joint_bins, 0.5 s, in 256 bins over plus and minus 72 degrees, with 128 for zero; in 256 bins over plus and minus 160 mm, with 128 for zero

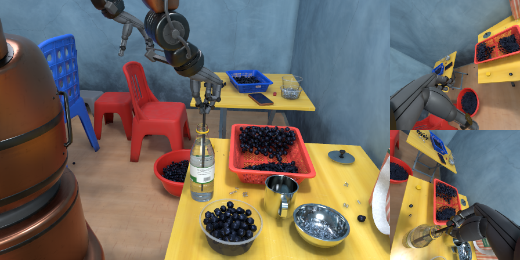R joints 33 38 -4 119 -25 -20 -14, 434 -359 757, -2 -1 -100, 100 -1 -2, 0, tips 12 34 105, 20 46 106, 5 45 105, -9 34 53. L joints -67 56 -37 121 62 -10 -22, 425 -64 848, 0 0 -100, -100 0 0, 81, tips 13 10 103, 18 -89 104, 3 -89 105, -11 -90 102. Torso joints 63. Camera 18 -857 1016, 55 71 -44, 79 -62 0

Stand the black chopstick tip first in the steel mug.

141 96 151 135 119 155 140 2 128 128 128 128 128 128 128 128 128 128 128 128 128 128 128 128 128 128 128 255 128 128 128 128 128 128 128 128 128 128 128 128 128
